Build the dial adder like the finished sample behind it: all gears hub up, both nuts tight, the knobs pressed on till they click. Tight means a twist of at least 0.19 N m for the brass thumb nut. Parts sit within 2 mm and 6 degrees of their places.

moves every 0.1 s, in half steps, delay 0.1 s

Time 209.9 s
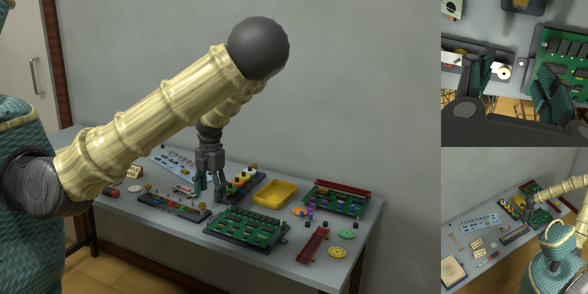C522 R492657539500600501580501441066e515531443

R576500458498464499500e517548421
R576500458499464497500e514548424
R576500456499462497500
R569500460499466497500e481486465
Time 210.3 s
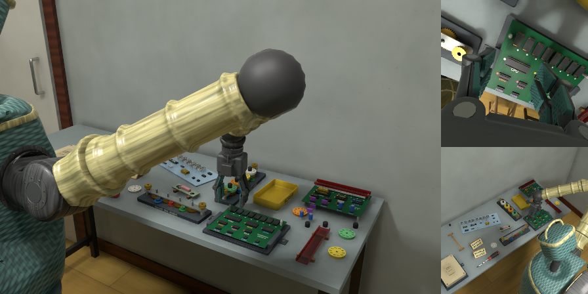C522 R509657529499600501594501466066e520543425

R549498471499476497500e451410522
R532494484499484497500e444396545
R521494489499486497500e459428536
R522496487499488497500e470456523
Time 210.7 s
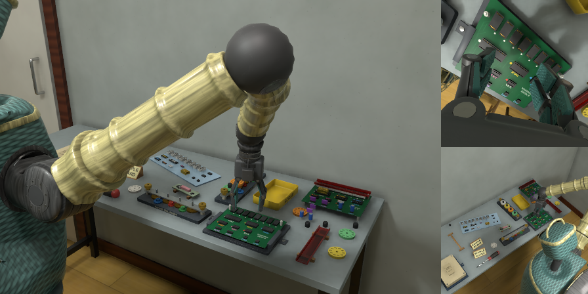C522 R519657524499600500599501483066e513531425

R527496485499488497500e477466517
R538502478500484500500e477466517
R557504468500474500500e471460521
R568498461501466498500e471462521
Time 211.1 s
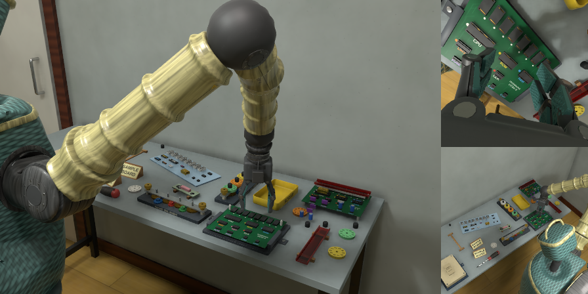C522 R526657519499600500600501495066e507523429

R570494460501464498500e479474516
R574496457499462497500e488484508
R577502454498462499500e496494505
R578502457498462499500e499500502
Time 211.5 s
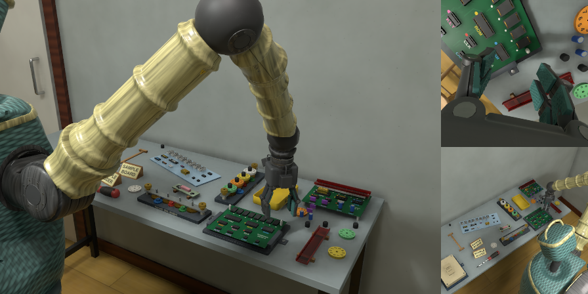C522 R542656510500600500597500523066e502517431

R574498457499462497500e503504499
R572498457499462497500e506508496
R574498457501462498500e511512493
R574502457500462500500e514518490
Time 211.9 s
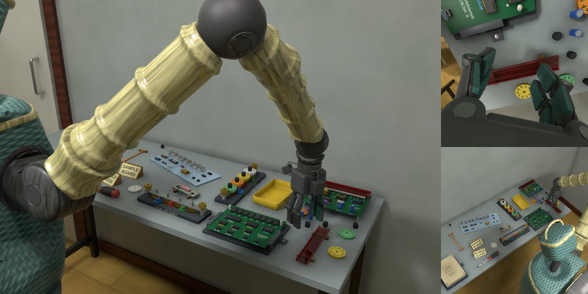C522 R559656501500600500587500550066e503519430

R571504458498462499500e517522489
R563506464499464497500e517520496
R551510472499464497500e512512509
R537512480499462497500e509504522
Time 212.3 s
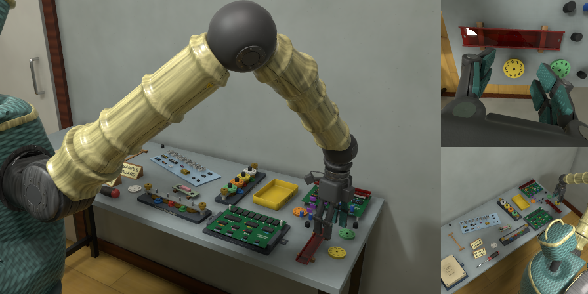C522 R574658492500600500569500572066e507524427

R519514488499462497500e504496529
R506508496501470498500e500492528
R500504500500484500500e498496516
R497498501
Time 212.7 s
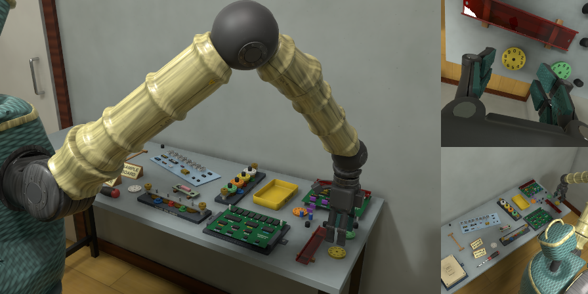C522 R579661490500600500550500587066e508524432

hold
hold
hold
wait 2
R497498501
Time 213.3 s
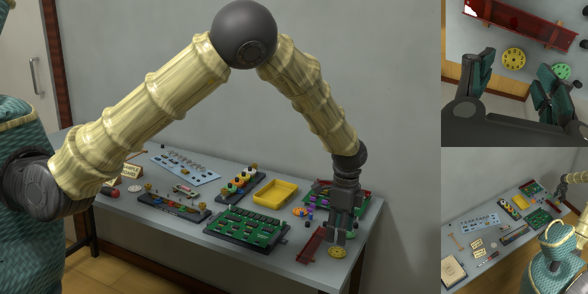C522 R578661490500600500549500587066e508524433

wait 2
R498518499501500498493e505500521
R499538497e510502542
R499546497e511506549
R499542497e511508545
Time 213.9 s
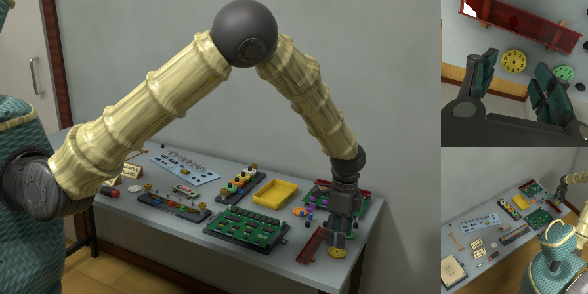C522 R578665490500600500549499587059e509524438

R499534497e512510530
R498526499e511512515
R497518501e509510505
R498510499e506508502
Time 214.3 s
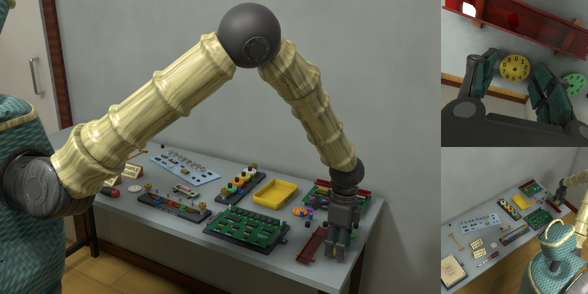C522 R578673490500600501549499587059e512526445

Re502504501
hold
hold
hold
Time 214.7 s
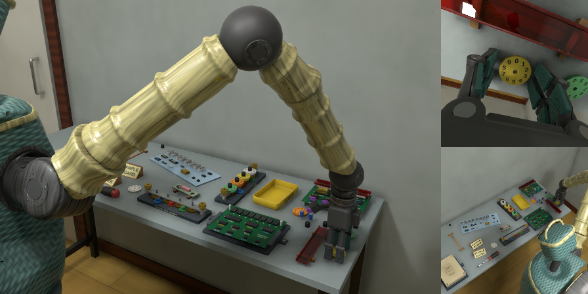C522 R578674490500600501549499587059e512527445

R499500502498500499480
R499498502
R499480502
R498462499
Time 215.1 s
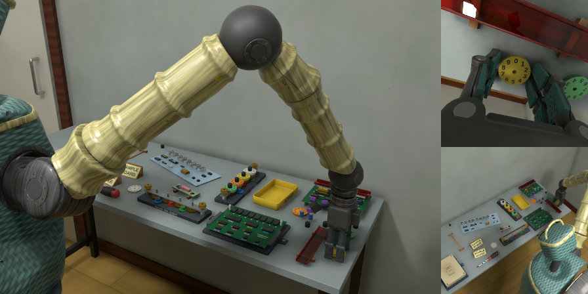C522 R579674490501600500549500587045e512526446

R498444499
R492434504500502500500
R473434515500516500500
R448446530500530500500
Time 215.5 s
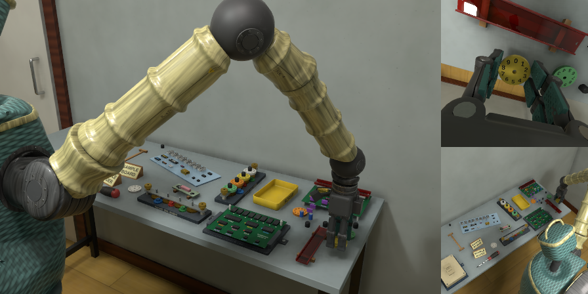C522 R578664490501600500550500587045e507520443

R427466541499534502500
R414484547499536502500
R407492548500538500500
R409496549502536501500
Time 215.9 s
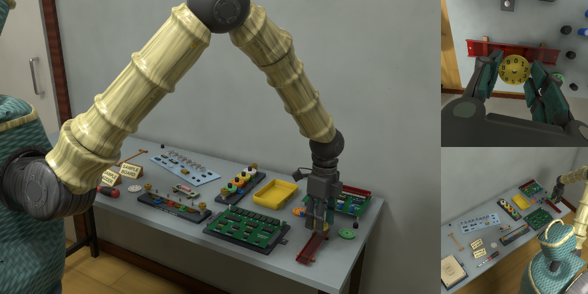C522 R563656498501600499570500572045e496509453

R409500549501536503500
R411500548501536503500
R409498549502536501500
R407498548502538501500
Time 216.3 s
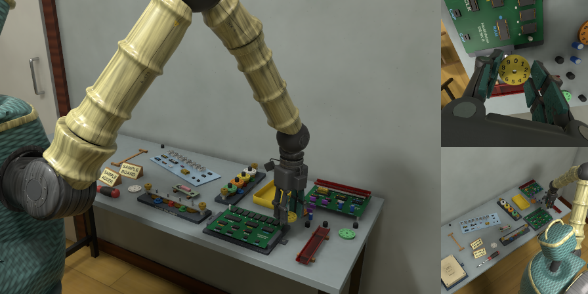C522 R544656508500600500587500550045e485501468

R409498549500538500500
R411500550499536502500
R408500551501536503500
R409498549502536501500e435484559
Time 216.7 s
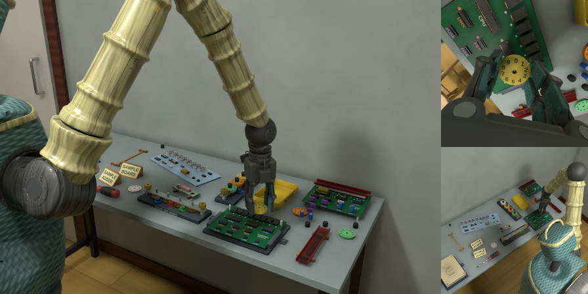C522 R524656519501600499597499523045e471496483

R410498547502536501500e431486559
R408498551502536501500
R408498551501536503500
R409498549501536503500
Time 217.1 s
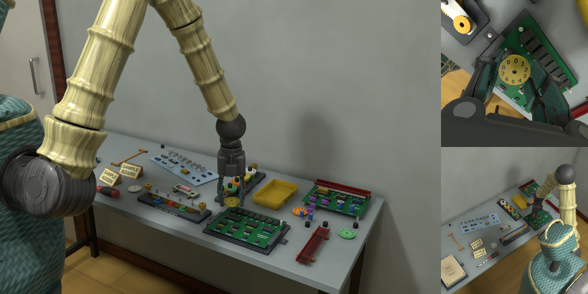C522 R504656529501600500600499495045e455493497

R411498550502536501500
R408500551502536501500
R408500551501536503500
R411502548501536503500e419504540
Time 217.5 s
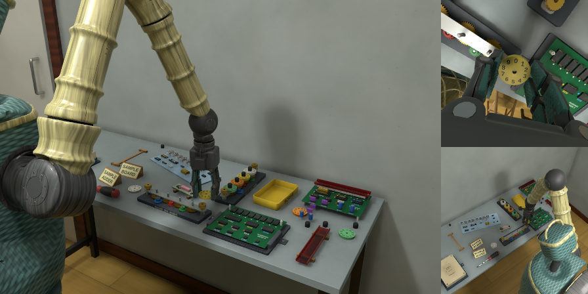C522 R484656540501600499595499467045e437492508

R424508544501536503500e426508538
R438512534502536501500e445512533
R462516522504536501500e466512528
R482516513503534503500e485512524
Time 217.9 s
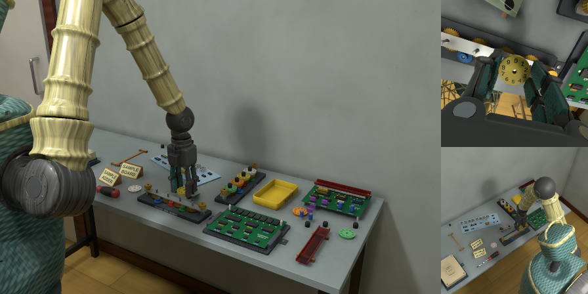C522 R467658549501600499582498442045e420494517

R493512506501522503500e498508512
Re501502503
hold
hold
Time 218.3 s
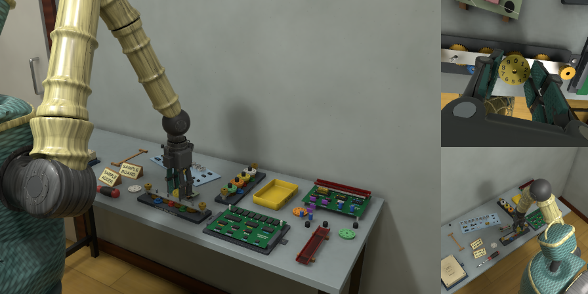C522 R464661550500600500571500430045e418496521

hold
hold
hold
R501500498
hold
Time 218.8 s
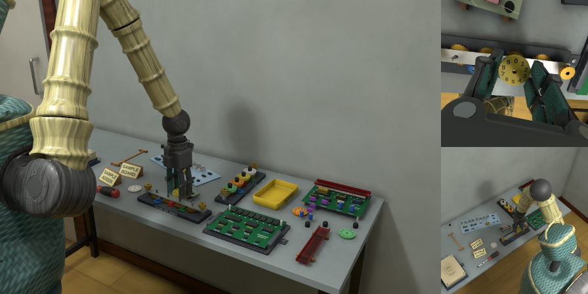C522 R464660550500600500571500430045e418496521

hold
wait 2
R499500502
R499502502
R499506502
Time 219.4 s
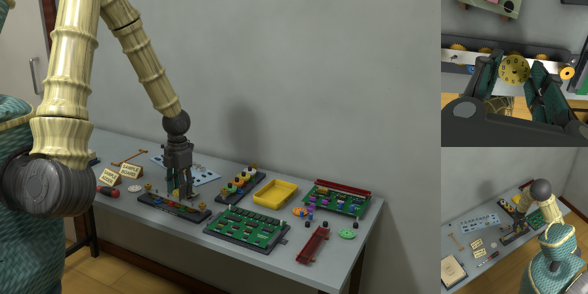C522 R465661550500600500571500430045e418496521

R500508500
R500510500
R498510499
R500510500
